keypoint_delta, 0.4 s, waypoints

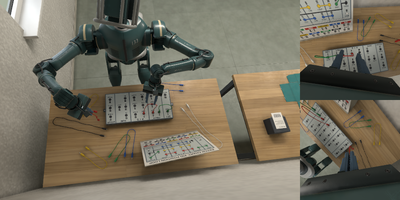R -274 873 243, 24 97 -3, -40 7 -92, 3. L 45 970 342, -11 87 -48, -97 1 24, 38. Base. Camera 1243, 4 94 34, 100 -4 0

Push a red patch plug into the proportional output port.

R626510528514488550530494538 L418526532520492473523491492 B500500500
